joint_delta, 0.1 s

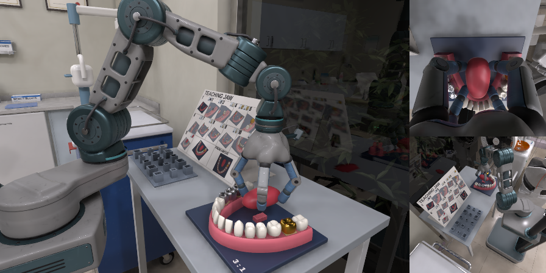R joints -31 69 23 99 0 58 98, 516 -158 80, 0 0 -100, -71 -70 0, 66, tips 0 -42 157, 43 0 158, 0 43 158, -42 0 157. Torso joints 590. Base. Camera 142 -542 383, 46 83 -30, 87 -49 0

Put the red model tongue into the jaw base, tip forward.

R479525536500500464497485t500520493i468501487m502467487r530501488 B500500500
